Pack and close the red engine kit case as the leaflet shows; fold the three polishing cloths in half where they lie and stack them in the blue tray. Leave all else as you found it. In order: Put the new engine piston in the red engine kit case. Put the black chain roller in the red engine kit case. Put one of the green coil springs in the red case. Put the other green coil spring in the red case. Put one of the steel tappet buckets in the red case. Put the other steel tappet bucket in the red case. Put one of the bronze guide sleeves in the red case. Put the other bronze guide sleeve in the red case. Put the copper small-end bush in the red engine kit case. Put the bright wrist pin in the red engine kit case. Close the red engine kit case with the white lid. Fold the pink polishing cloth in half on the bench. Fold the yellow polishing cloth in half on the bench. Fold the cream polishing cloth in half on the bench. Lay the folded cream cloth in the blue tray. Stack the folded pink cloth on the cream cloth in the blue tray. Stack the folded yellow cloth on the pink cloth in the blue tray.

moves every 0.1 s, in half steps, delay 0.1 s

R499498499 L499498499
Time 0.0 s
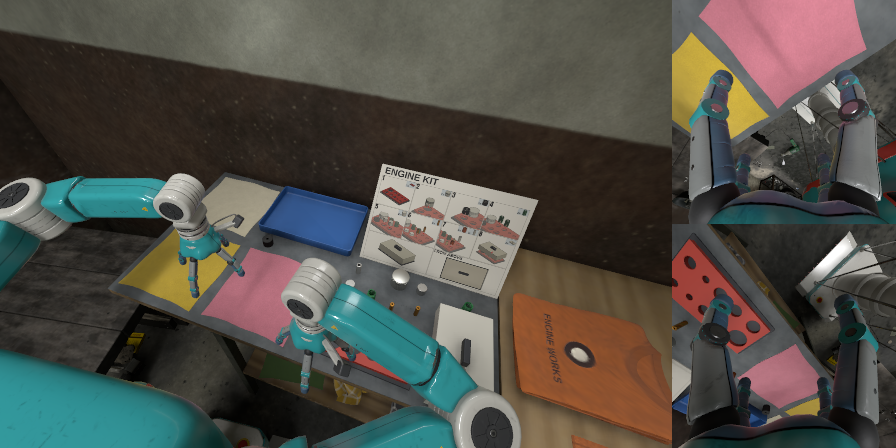C546 R494649309500600500402499521126t500427623i572500623m500572623r428500623e552623274 L432648355500600499598500479126t500573623i573500623m500427623r427500623e361604356

B505500500
B519500500
B534500500
R503500509 L503502509 B542500500
B543500500
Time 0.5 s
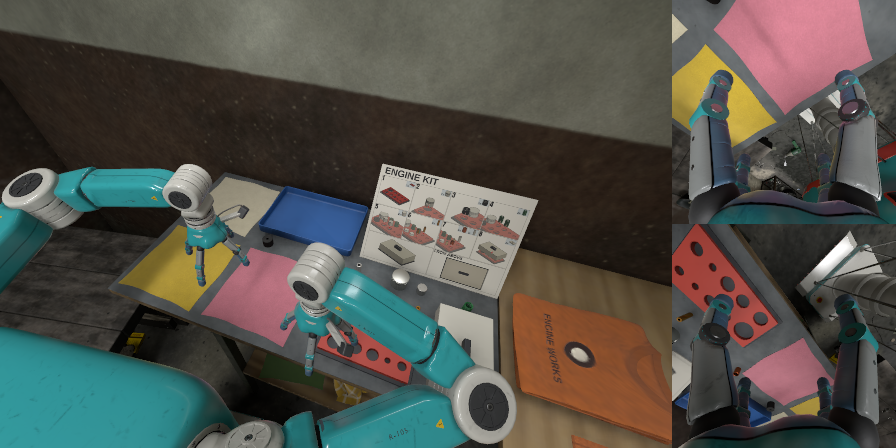C546 R497650322499600500402499521126t500427623i572500623m500572623r428500623e554623287 L434649368500600499598500479126t500573623i573500623m500427623r427500623e363604369

B535500500
B521500500
hold
hold
hold
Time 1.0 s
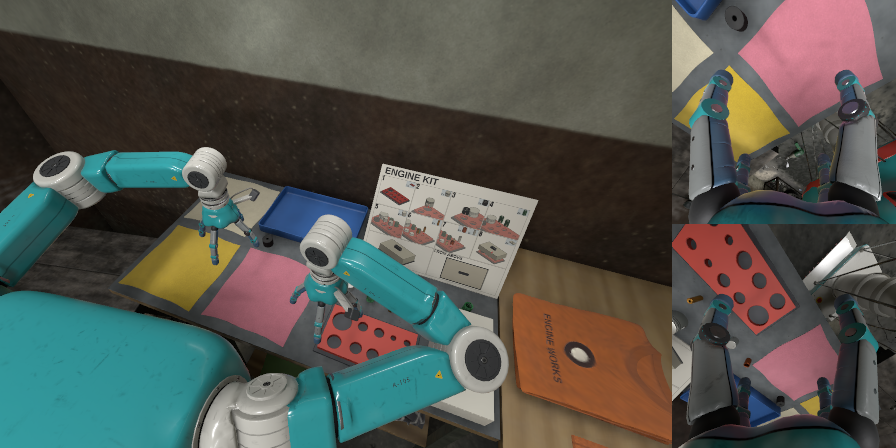C546 R499649331500600500402499521126t500427623i572500623m500572623r428500623e556623296 L436648377500600499598500479126t500573623i573500623m500427623r427500623e365604378

hold
hold
hold
hold
hold
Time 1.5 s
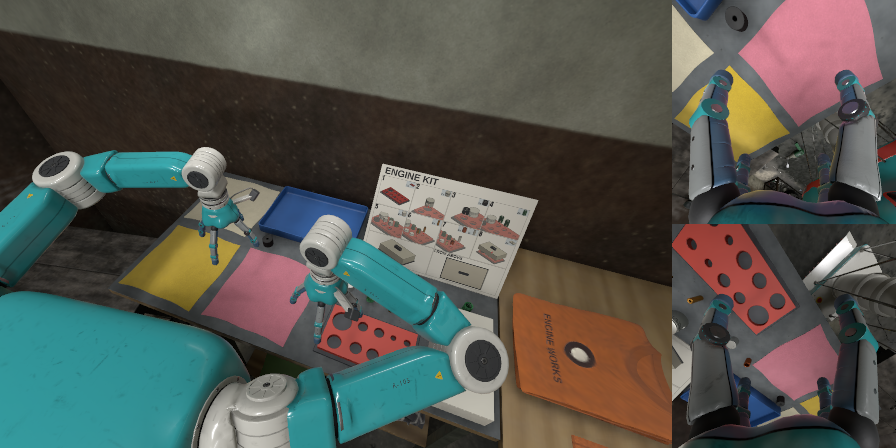C546 R499649331500600500402499521126t500427623i572500623m500572623r428500623e556623296 L436648378500600499598500479126t500573623i573500623m500427623r427500623e365604378

Rt500501500i499500500m500499500r501500500
R501498499t500509500i491500500m500491500r509500500 L496496499500498500500
R503498500500502500500t500512500i488500500m500488500r512500500e501490493 L493496499500494500500
R506498503500504500500t500511500i489500500m500489500r511500500e503480486 L486498497500488500500
R510498507500504500500t500508499i490500499m500490499r510500499e503482486 L480496497500482500500
R513500510500506500500t500506500i490500500m500490500r510500500e504482484 L472496497500476500500
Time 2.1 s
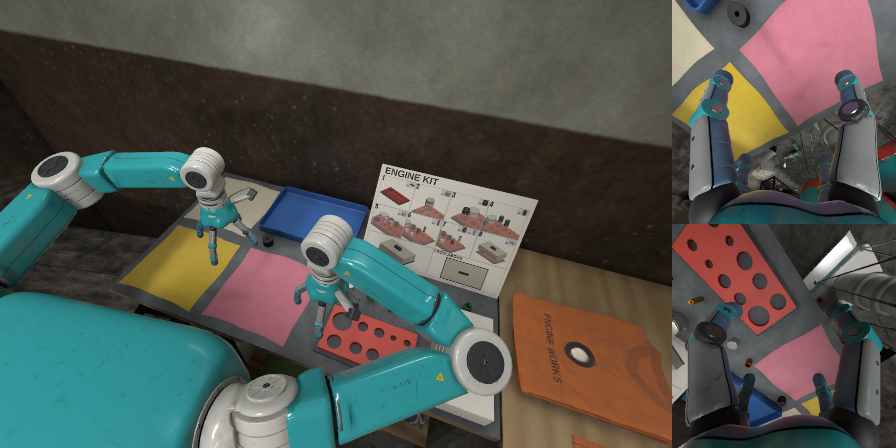C546 R500649332500600500403500523107t500440623i560500624m500560624r440500624e557620294 L434648377500600499599500486126t500573623i573500623m500427623r427500623e363604379

R515502513500508500500t500505500i489500500m500489500r511500500e504482482 L466498497500470500500
R520500514500508500500t500506500i490500500m500490500r510500500e504480479 L463496497500466500500
R522500517500510500500t500507500i496500500m500496500r504500500e503478480 L460496497500464500500
R527500522501512499500t500508500i496500500m500496500r504500500e502474482 L460494497500464500500
R529502524501514499500t500499500i495500500m500495500r505500500e503476480 L460494497500464500500
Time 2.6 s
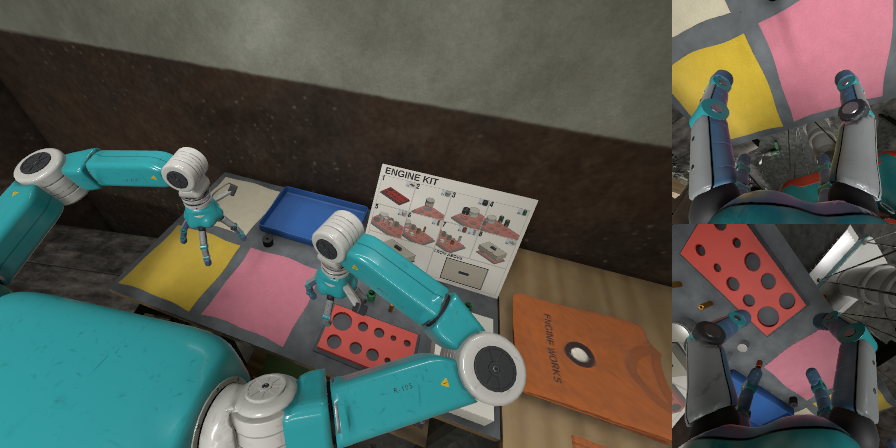C546 R505651336500600500405500530085t500449623i548500623m500548623r452500623e557614289 L425648377500600499599500516126t500573623i573500623m500427623r427500623e353603380

R534504526501516501500t500508500i480500497m500480497r520500497e502482482 L460496497500464500500
R536504529500516500500t500502500i499500500m500499500r501500500e500494494 L460498497500464500500
R538504530500518500500t500501500i502500500m500502500r498500500 L460498497500464500500
R538504530500518500500t500500499i509500501m500509501r491500501 L460496497500464500500
R536504529501516499500 L459494495500464500500
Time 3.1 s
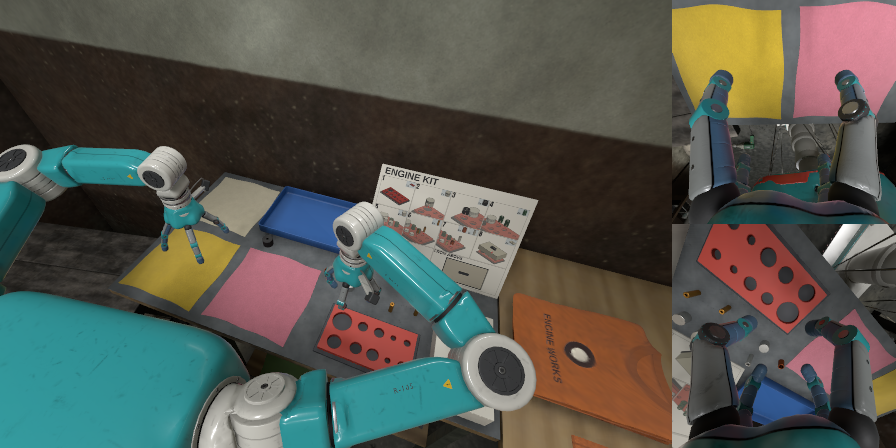C546 R515652345499600500411499545075t500453623i542500623m500542623r458500623e558613287 L414648377500600499588500548126t500573623i573500623m500427623r427500623e342601380

R536504529501516499500t500501500 L459494495500464500500
R538504530500518500500 L460496497500464500500
R538504530500518500500 L460496497500464500500
R538504530500516500500 L460496497499464501500
R538502530501516499500 L459496498499464501500
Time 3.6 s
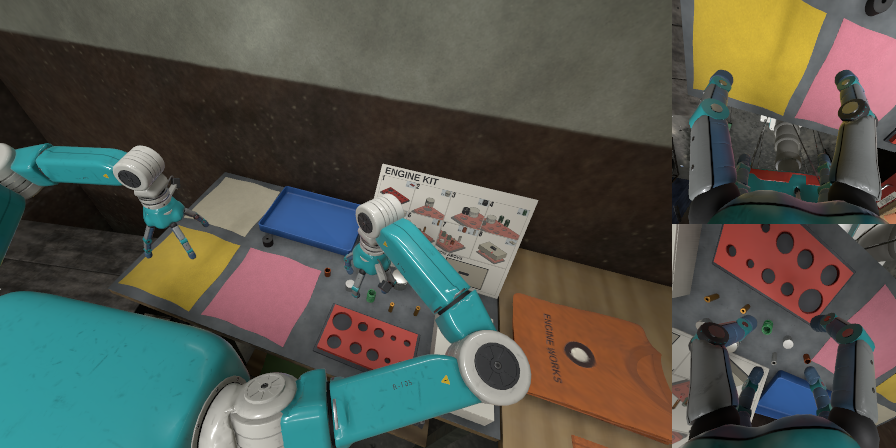C546 R525654353499600500419500558078t500454623i545500623m500545623r455500623e557615290 L403647376500600500567500575126t500573623i573500623m500427623r427500623e331600378

R538504530501518499500 L459496498500464500500
R538504530500518500500 L460496497500464500500
R538504530500518500500 L460496494500464500500
R538504530501518499500 L459496495500464500500
R536502529501516499500 L460496497500464500500
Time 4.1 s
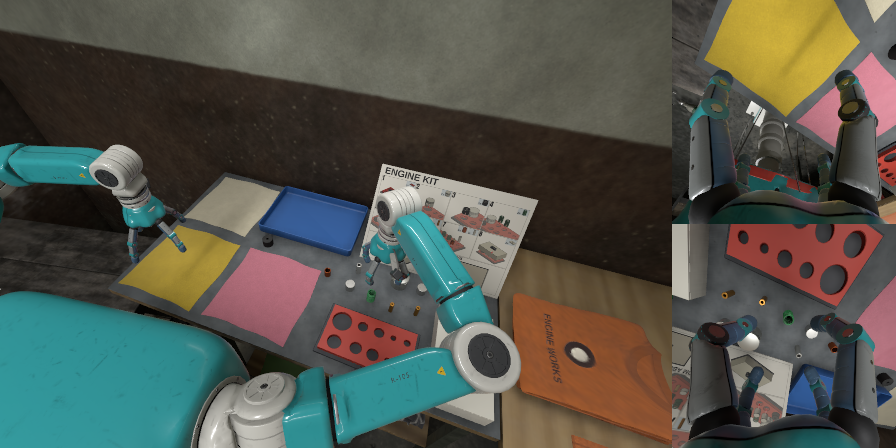C546 R536656362500600500429500571078t500454623i545500623m500545623r455500623e557617294 L393647375500600500537500593126t500573623i573500623m500427623r427500623e319598375

R536504529500516500500 L460496497500464500500
R536508529500518500500 L460496497500466500500
R536512529500518500500 L460496497500466500500
R534516526501518499500 L460496497500464500500
R529522522501518499500 L460496497500464500500
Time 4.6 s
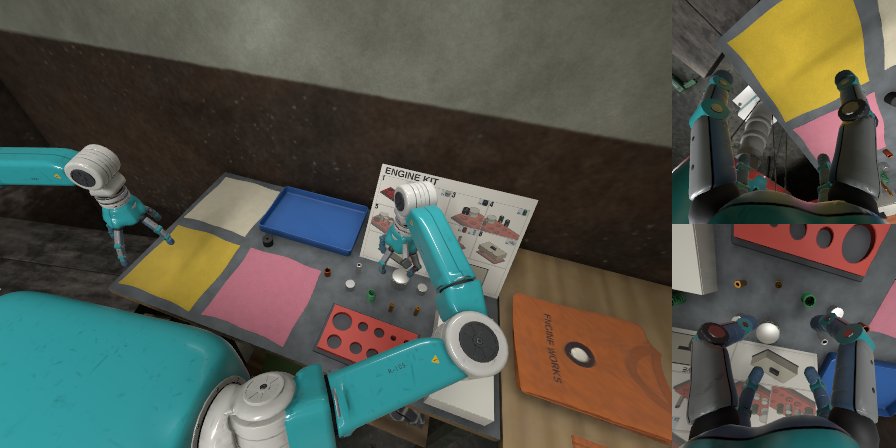C546 R546659370499600500442500581078t500454623i545500623m500545623r455500623e555620300 L382646375500600500505500600126t500573623i573500623m500427623r427500623e309597369

R525526517500518500500 L460496497500464500500
R521528516500516500500 L459496495500464500500
R518526513500512500500 L458496497500464500500
R514524509501510499500 L460496497500464500500
R510522504501510499500 L463496497500466500500
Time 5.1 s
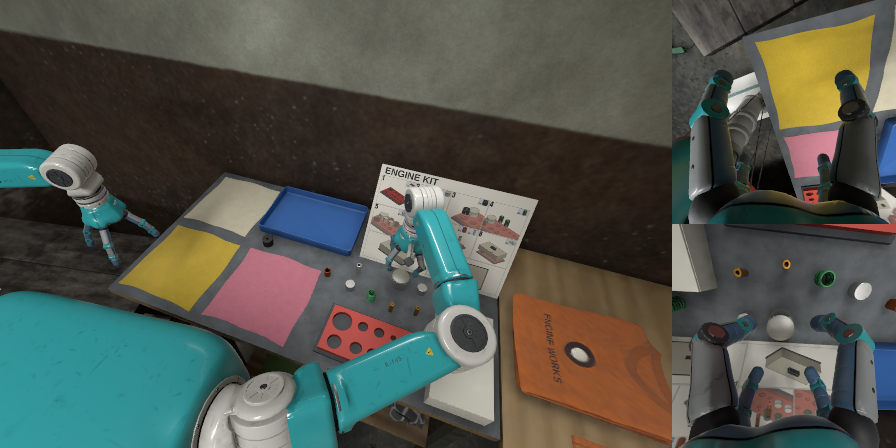C546 R552667375500600500454500589078t500454623i545500623m500545623r455500623e554623303 L371646374500600500471500596126t500573623i573500623m500427623r427500623e299596362

R508518503500508500500 L466496497500468500500
R507514501500506500500 L469496497499474501500
R504512501500504500500 L476496498499480501500
R503508500 L484496498500486500500
R501502501500502500500 L490496498500492500500
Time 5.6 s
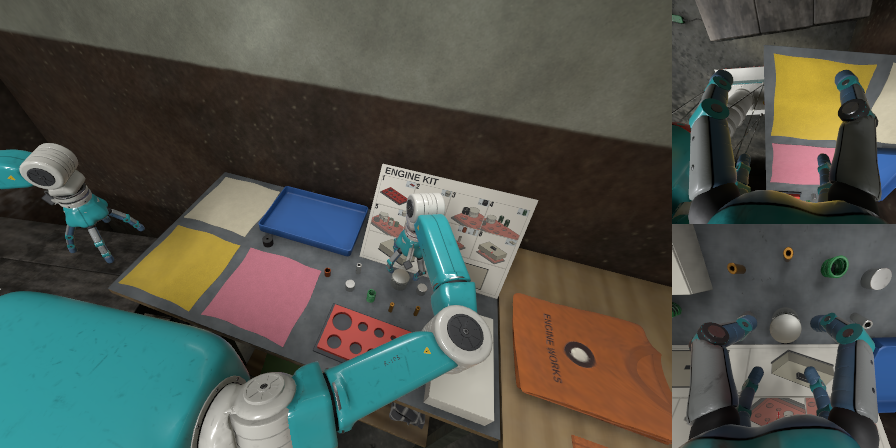C546 R554672376500600500459500591078t500454623i545500623m500545623r455500623e554625303 L363646374500600500448500585126t500573623i573500623m500427623r427500623e293596357

R500498500 L496496499500496500500
L499498499e499494496
hold
hold
hold
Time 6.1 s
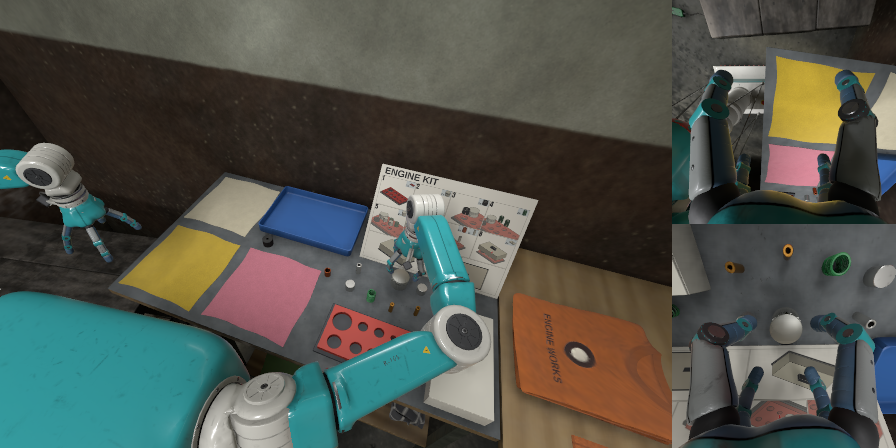C546 R554672376500600500460500592078t500454623i545500623m500545623r455500623e554626304 L362646374500600500446500584126t500573623i573500623m500427623r427500623e292595356

hold
R500496497 L500496497
R500494497 L500494497
hold
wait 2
R500502500
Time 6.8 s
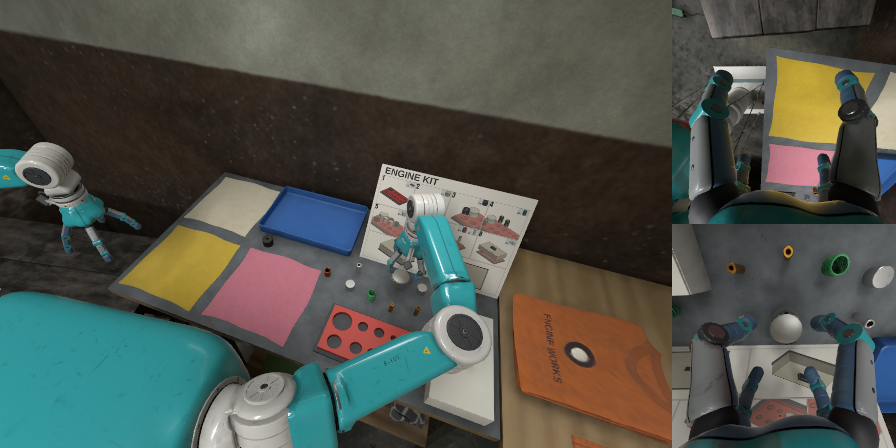C546 R554672376500600500460500592078t500454623i545500623m500545623r455500623e554625303 L362645374500600500446500584126t500573623i573500623m500427623r427500623e293595356

R500506500
R499514499
R497520500
R497530500
R499538501
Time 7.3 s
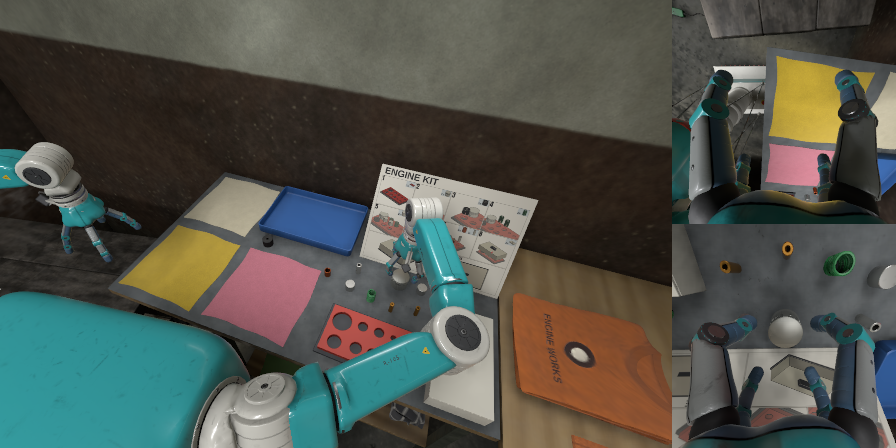C546 R553677376500600500460500592078t500454623i545500623m500545623r455500623e554628304 L362645374500600500446500584126t500573623i573500623m500427623r427500623e293595356

R500540500
R499538501
R499534499
R499526499
R500516500
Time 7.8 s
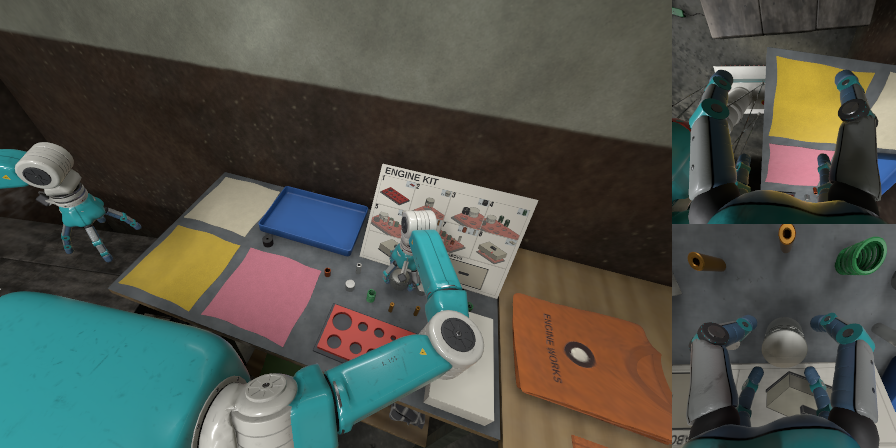C546 R553687376500600500460500592078t500454623i545500623m500545623r455500623e553632304 L362645374500600500446500584126t500573623i573500623m500427623r427500623e293595356

R500508500
hold
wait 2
Rt500505500i495500500m500495500r505500500
hold
Rt500505500
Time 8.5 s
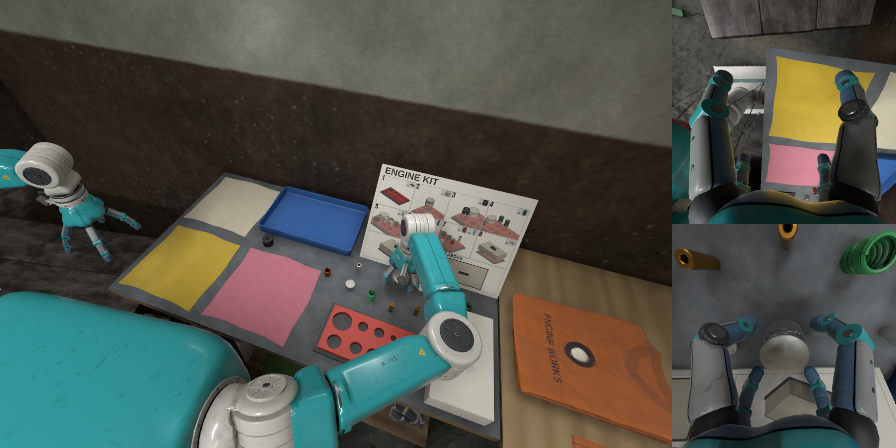C546 R553688377500600500460500592072t500457623i543500623m500543623r457500623e553633304 L362645374500600500446500584126t500573623i573500623m500427623r427500623e293595356

Rt500505500i495500500m500495500r505500500
Rt500505500i495500500m500495500r505500500
Rt500505500i495500500m500495500r505500500
Rt500505500i495500500m500495500r505500500
Rt500505500i495500500m500495500r505500500
Rt500505500i494500500m500494500r506500500
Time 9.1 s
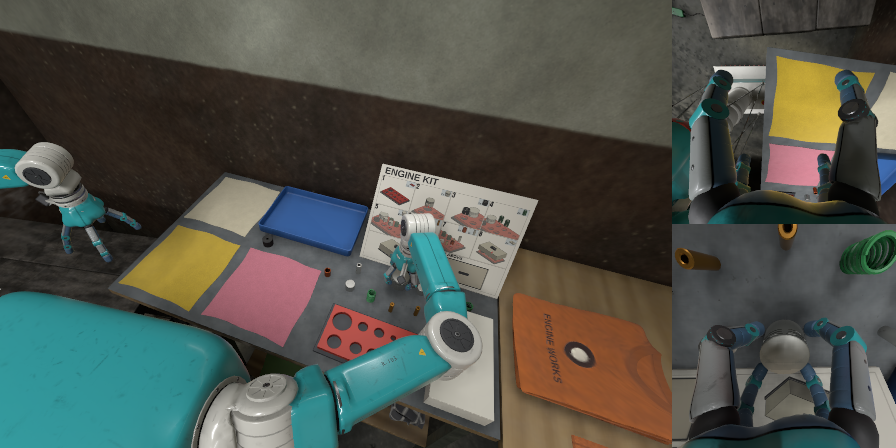C546 R553688377500600500460500592057t500465623i536500623m500536623r464500623e553633304 L362645374500600500446500584126t500573623i573500623m500427623r427500623e293595356

Rt500505500i494500500m500494500r506500500
Rt500505500i494500500m500494500r506500500
Rt500506500i499500500m500494500r506500500
Rt500501500m500499500r503500500
Rt500506498i491500497m500491497r508500497
Rt500511496i482500494m500484494r515500494
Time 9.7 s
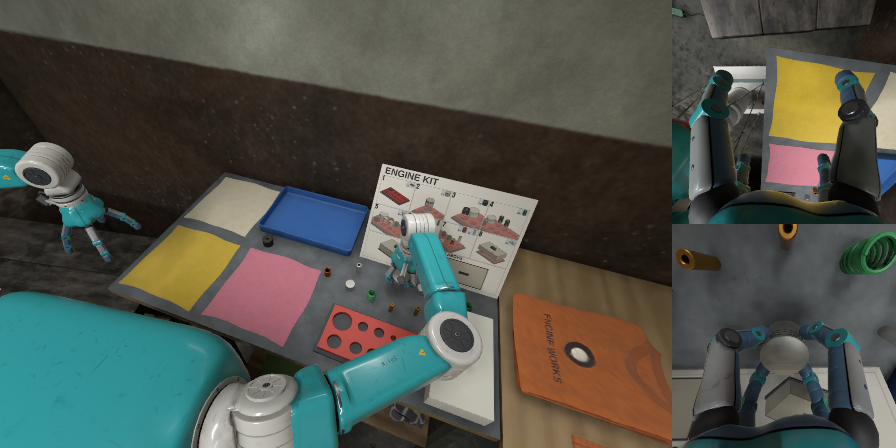C546 R553688377500600500460500592047t500470624i531500624m500530624r471500624e553633304 L362645374500600500446500584126t500573623i573500623m500427623r427500623e293595356

Rt500516494i477500491m500478491r521500491
hold
hold
R500492497
R500484497
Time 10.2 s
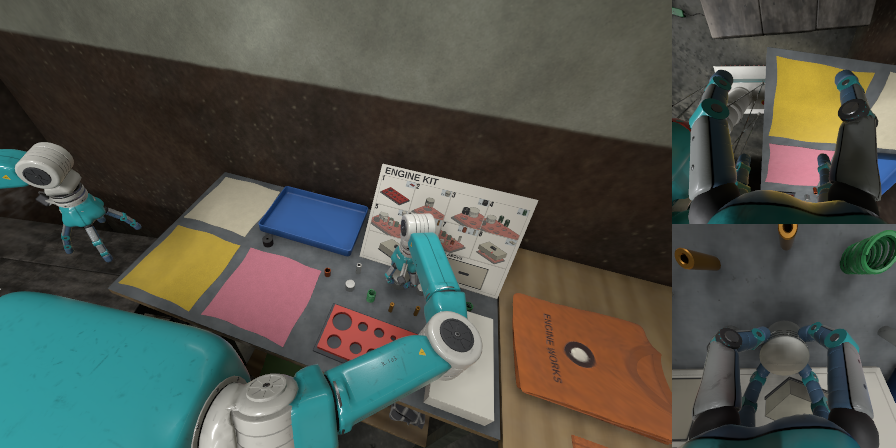C546 R553688376500600500460500592044t500471623i529500623m500528623r472500623e553632304 L362645374500600500446500584126t500573623i573500623m500427623r427500623e293595356

R499472499
R499462499501496499500
R499454499500484500500
R499452499500474500500
R496454496500468500500
